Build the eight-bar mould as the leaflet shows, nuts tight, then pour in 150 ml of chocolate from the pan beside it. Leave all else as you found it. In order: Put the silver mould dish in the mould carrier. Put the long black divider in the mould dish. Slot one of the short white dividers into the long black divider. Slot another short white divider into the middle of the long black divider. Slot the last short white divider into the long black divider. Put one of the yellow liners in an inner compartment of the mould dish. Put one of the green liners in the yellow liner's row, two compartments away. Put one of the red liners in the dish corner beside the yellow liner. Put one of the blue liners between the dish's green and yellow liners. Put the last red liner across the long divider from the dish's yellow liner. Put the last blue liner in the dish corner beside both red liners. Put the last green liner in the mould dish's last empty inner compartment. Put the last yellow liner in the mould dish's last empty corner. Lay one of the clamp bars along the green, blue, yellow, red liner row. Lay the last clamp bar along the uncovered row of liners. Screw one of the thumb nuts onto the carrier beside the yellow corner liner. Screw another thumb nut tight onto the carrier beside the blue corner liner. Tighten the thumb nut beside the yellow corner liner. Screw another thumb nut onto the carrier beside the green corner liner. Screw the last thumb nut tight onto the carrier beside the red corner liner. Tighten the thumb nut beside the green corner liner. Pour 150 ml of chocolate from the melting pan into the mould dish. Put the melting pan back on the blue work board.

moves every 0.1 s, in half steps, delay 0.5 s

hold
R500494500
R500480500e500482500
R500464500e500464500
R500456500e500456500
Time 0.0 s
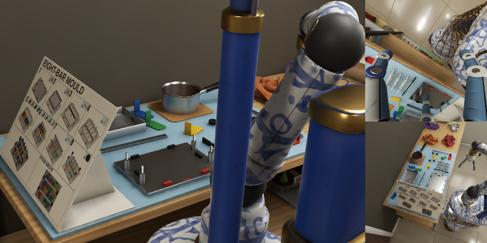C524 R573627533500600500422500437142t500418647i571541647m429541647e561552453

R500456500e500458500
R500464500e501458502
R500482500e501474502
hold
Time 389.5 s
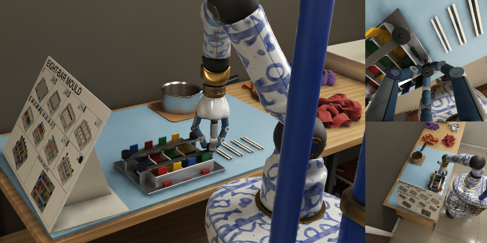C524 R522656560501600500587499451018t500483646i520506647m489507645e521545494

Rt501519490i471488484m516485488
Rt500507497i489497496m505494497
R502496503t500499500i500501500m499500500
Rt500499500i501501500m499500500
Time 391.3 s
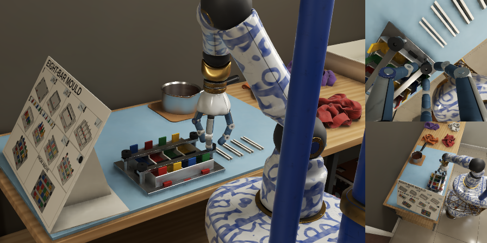C524 R522651560501600500574500433039t500472646i524513647m476513646e520546491

R495462528501490502500t500491500i508505500m492505500
R487458555503474501500t500486500i512507500m488507500
R481462584504458500500t500483500i515509500m485509500
R477468602505450502500t500483500i516509500m484509500
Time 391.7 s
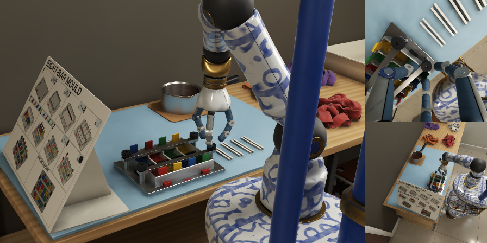C524 R522650560501600500574500433039t500472646i524513647m477513647e520546490

R476472609508446502500t500482500i516509500m483510500
R474478613510444501500t500482500i517510499m483510500
R473484616509444500500t500482500i517510499m483510499
R475488615509446500500t500485500i517510499m484509499
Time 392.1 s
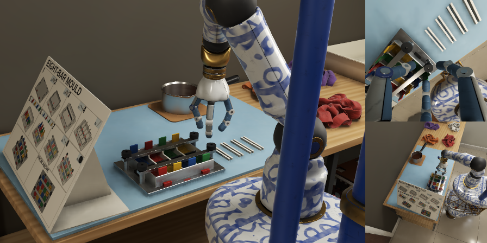C524 R520643569500600501583501445059t500462646i532518647m468518647e522544497

R475490615509446500500t500482500i516509500m484509500
R475494615511446499500t500482498i516509497m484509497e488544585
R473498616511444499500t500483495i515509494m484509494e492550587
R471500617511444499500t500483491i515509490m485509490e501554589
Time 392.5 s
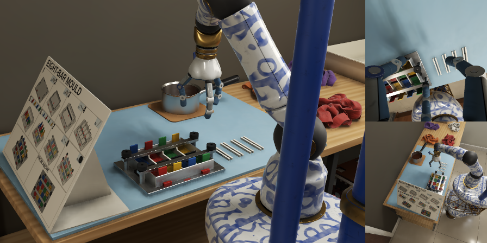C524 R514637593499600505598502482103t500440647i551530647m449530647e520548516

R472504614511446499500t500486491i512507491m488507491e510562591
R474512613512446498500t500490493
R474520609511450496500t500495496
R477528593510458497500t500499499
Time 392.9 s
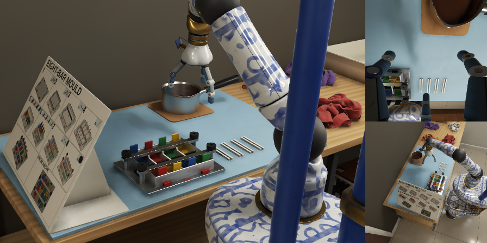C524 R509635619497599510597500524142t500417646i571541645m429541646e517558536

R482536570506470499500
R488536541505484502500
R493534520504494503500
R495520507
